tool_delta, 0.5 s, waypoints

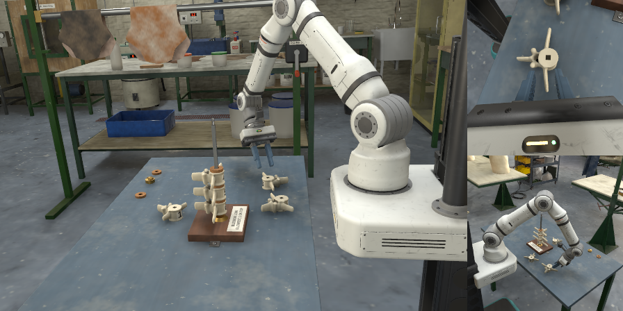R 75 490 1296, 17 81 -55, -96 1 -29, 31. Base. Camera 557, -2 33 94, 100 6 0

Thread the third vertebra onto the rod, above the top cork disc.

R482498526500500500500 B500500500
